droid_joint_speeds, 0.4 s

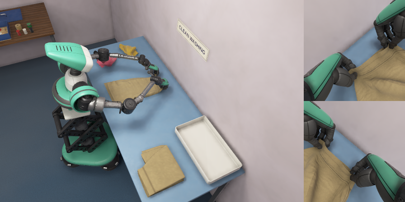R joints 80 23 -69 61 -122 54 -152, 712 -87 843, 0 13 -99, 98 21 3, 0, tips 14 41 124, 21 53 126, 3 53 125, -13 47 122, -27 49 110. L joints 83 19 -74 58 58 -53 31, 713 56 840, -1 -12 -99, -98 20 -2, 0, tips 13 -47 121, 19 -59 126, 3 -57 126, -13 -51 122, -27 -53 109. Torso joints 203. Base. Camera 20 -1277 2320, 29 57 -77, 90 -43 2

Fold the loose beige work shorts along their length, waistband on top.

[0.03, 0.12, 0.01, 0.25, -0.01, 0.12, 0.12, 1.00, 0.000, 0.000, 0.000, 0.000, 0.000, 0.000, 0.000, 0.000, 0.000, 0.000, 0.000, 0.000, 0.000, 0.000, 0.000, 0.03, 0.13, 0.02, 0.29, -0.04, -0.14, 0.14, 1.00, -0.001, -0.004, 0.001, -0.001, 0.001, 0.002, 0.000, 0.005, -0.001, 0.000, 0.004, 0.000, 0.000, 0.000, 0.000, 0.000, 0.000, 0.000, 0.000]
